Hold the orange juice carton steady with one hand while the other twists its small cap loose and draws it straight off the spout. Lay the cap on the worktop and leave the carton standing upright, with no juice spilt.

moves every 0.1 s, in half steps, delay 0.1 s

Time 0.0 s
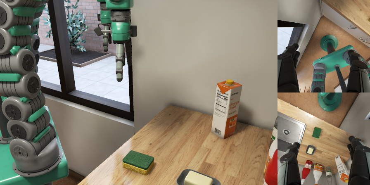C524 R489562434500600500508500600126t500425646i512574647m488574647e427494446 L467562521500600500492500400126t500575645i512426647m488426647e406498528

hold
R502500498t500506500i500494500m500494500 L507502494499502496500
R504500491t500512500i500489500m500489500 L515506485500506490500
R509500484i500489500m500489500 L530514469498510480500
R512500477t500510499i500490499m500490499 L546522454496516470500
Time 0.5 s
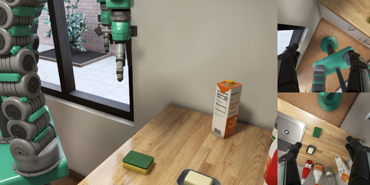C524 R490562432500600500508500600111t500435646i512564647m488564647e428494445 L471563518507600499488500401126t500575645i512426647m488426647e404499526

R514498469t500507500i500489500m500489500 L561528440494518460500
R519498461t500506500i500489500m500489500 L570530433490520453500
R521498455t500505500i500488500m500488500 L573534428488520449500
R524496450499500496500t500506500i500489500m500489500 L577534427485518448500
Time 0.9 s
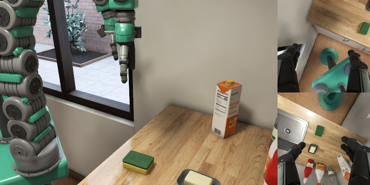C524 R493561425500600500508500600091t500443646i512551647m488551647e433494439 L485569504535593491475500403126t500575645i512426647m488426647e399501522

R522496450499500494500t500507500i500489500m500489500 L577534427485516448500
R521498455496500493500t500508500i500488500m500488500 L577536427483514448500
R519500463496500493500t500509500i500488500m500488500 L577536427481512449500
R514500471496500493500t500509500i500490500m500490500 L577536427482510451500
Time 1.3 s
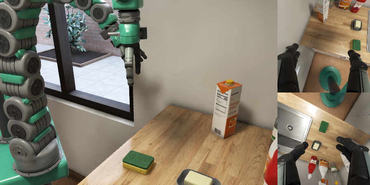C524 R498560416504600499508501600069t500452646i512538647m488538647e435494433 L502576489562575477465500406126t500575645i512426647m488426647e400507521

R512500477t500509500i500495500m500495500 L575534429482504451500
R507500484499500496500t500509500i500496500m500496500 L574536432482500453500
R504500491t500511500 L575536436483494455500
Rt500504499i500495499m500495499 L577536439483490457500
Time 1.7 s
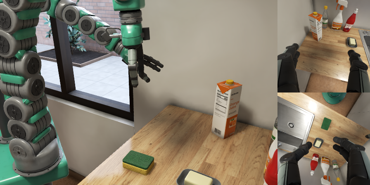C524 R500560412507600498508501600050t500464646i512531647m488531647e435495431 L521584473583546469466500406126t500575645i512426647m488426647e410518515

Rt500514497i500488497m500488497 L578534443486486460500e560574414
Rt500502500i500499500m500499500 L579536447488484464500e556580393
Ri500503501m500503501 L581534455491478467500
Rt500497501 L584532460494472469500
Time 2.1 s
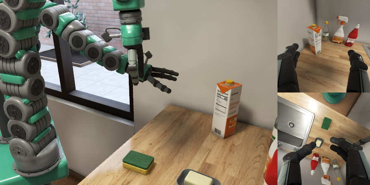C524 R500560412507600498508501600041t500469645i512527646m488527646e435495431 L535589464594526476476500403126t500575645i512426647m488426647e421534495

L581528465494468471500e544602379
L573530469497466474500e558592413
L569526480498462478500
L563524481500462482500
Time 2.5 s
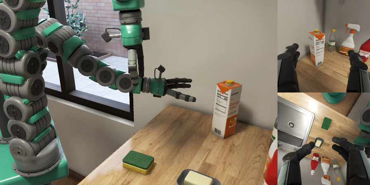C524 R500560412507600498508501600045t500468645i512530647m488530647e435495432 L551593458600508499499500400126t500575645i512426647m488426647e432552475

L560526484501464484500
L543522489502470489500
L527514494500480492500
L514502499
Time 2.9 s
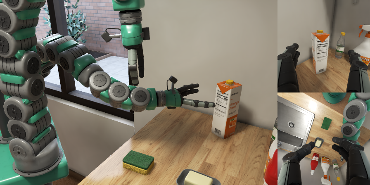C524 R500560412507600498508501600045t500468645i512530647m488530647e435495431 L561597456598500520520500402126t500575645i512426647m488426647e443564466

L504506501500496498500
hold
hold
L519498502500494500500t500497500i500504500m500504500
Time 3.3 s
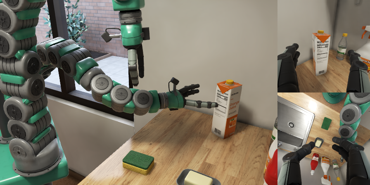C524 R500560412507600498508501600045t500468645i512530647m488530647e435495431 L561597457598500521521500402126t500575645i512426647m488426647e444565466

L536496505500488500500t500491500i500509500m500509500
L544496507500482500500t500488500i500512500m500512500
L545494509502478500500t500489500i500511500m500511500
L547498511502476498500t500492500i500511500m500511500
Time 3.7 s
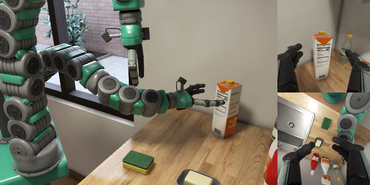C524 R500560412507600498508501600045t500468645i512530647m488530647e435495431 L570597458594501533533500406108t500563646i512438647m488438647e452572462

L546496515502478498500t500494500i500511500m500511500
L544500517500484498500t500495500i500511500m500511500
L543496522500488498500t500494500i500511500m500511500
L543498520502490498500t500493500i500511500m500511500e543572501
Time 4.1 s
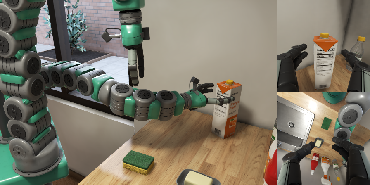C524 R500560412507600498508501600045t500468645i512530647m488530647e435495431 L580596463589501545545500411086t500555646i512452647m488452647e460586459

L540502518t500492500i500511500m500511500
L534500517t500491500i500512500m500512500
L520500508t500491500i500512500m500512500
Lt500491500i500512500m500512500
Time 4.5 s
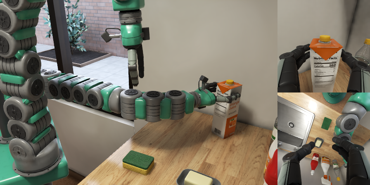C524 R500560412507600498508501600045t500468645i512530647m488530647e435495431 L585596466588500547547500412066t500547646i512463647m488463647e466598460

R500500500 Lt500501500i500504500m500501500
Lt500493500i500505499m500506499
Lt500483498i500511497m500512497
L500500502t500476496i500516496m500517496
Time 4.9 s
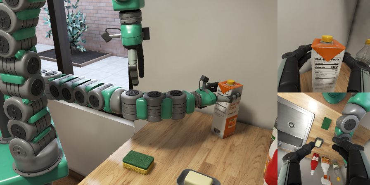C524 R500560412507600498508501600045t500468645i512530647m488530647e435495431 L585596466588499547547501412063t500545646i512466647m488465647e466598460

Li500517496m500517496
Lt500476496i500521495m500521495
hold
L500500502
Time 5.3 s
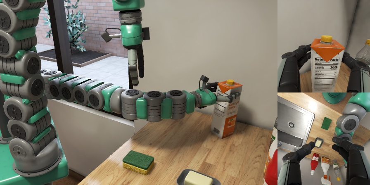C524 R500560412507600498508501600045t500468645i512530647m488530647e435495431 L585596466588499547547501412060t500543645i512467647m488466647e466597460

L498502502
hold
L500500500
hold
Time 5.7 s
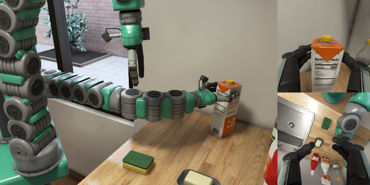C524 R500560412507600498508501600045t500468645i512530647m488530647e435495431 L585596466588499547547500412060t500543645i512467647m488466646e466596460

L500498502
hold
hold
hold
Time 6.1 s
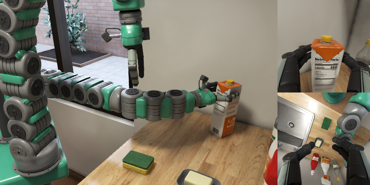C524 R500560412507600498508501600045t500468645i512530647m488530647e435495431 L585596466588500547547501412060t500543645i512467647m488466646e466596460

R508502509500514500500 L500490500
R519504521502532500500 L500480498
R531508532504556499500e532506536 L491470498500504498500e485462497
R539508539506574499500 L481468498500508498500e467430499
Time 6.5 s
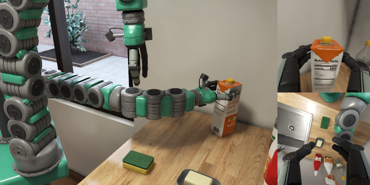C524 R503561415507600498529500596045t500468645i512530647m488530647e438495435 L585593466589499546546501411059t500543645i512467647m488467646e465593460

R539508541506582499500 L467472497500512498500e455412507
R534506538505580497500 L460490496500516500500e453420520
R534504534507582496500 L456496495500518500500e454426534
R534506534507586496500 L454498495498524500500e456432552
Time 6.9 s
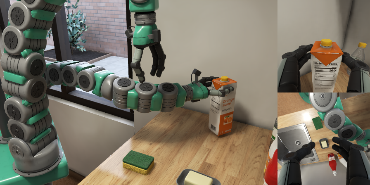C524 R511563423507600498577496564045t500468645i512530647m488530647e446498443 L577590465593498536536500407059t500543645i512467647m488467646e456577464

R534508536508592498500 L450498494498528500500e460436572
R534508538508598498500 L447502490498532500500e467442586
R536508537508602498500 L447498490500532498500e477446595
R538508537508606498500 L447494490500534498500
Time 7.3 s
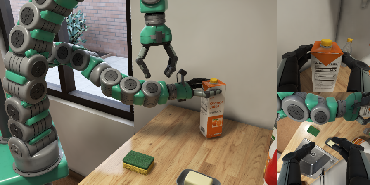C524 R518564431506600498600494501045t500468645i512530647m488530647e453501448 L566591463599498515515499401059t500543645i512467647m488467646e448565481

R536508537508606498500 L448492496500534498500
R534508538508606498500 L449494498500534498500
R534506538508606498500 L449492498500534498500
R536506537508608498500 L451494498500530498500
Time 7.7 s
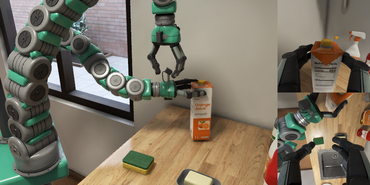C524 R526566439506600499573495432045t500468645i512530647m488530647e460504450 L554592460600498490490498400059t500543645i512467647m488467646e445557500

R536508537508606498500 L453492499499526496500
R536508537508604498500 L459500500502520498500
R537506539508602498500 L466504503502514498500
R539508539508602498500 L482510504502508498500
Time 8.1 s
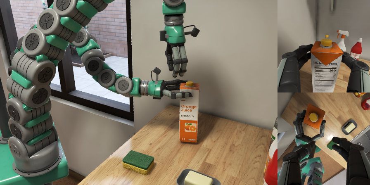C524 R533567447505600500507499400045t500468645i512530647m488530647e468508450 L544592458597497475475497403059t500543645i512467647m488467646e442555511

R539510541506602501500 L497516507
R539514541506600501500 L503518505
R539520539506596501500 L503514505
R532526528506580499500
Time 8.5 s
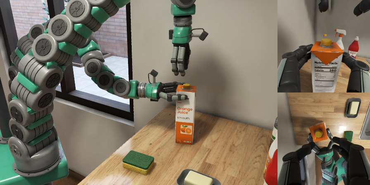C524 R542571456505600500435503424045t500468645i512530647m488530647e477512449 L543594458596495474474498404059t500544645i512467647m488467646e443557512

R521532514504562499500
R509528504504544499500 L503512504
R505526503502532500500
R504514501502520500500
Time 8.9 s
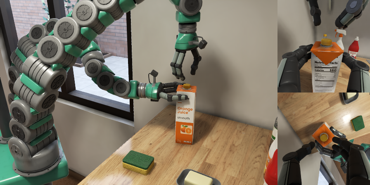C524 R544576457505600501416504445045t500468645i512530647m488530647e479514451 L544594458596495474474497404059t500544645i512468647m488467646e443557512

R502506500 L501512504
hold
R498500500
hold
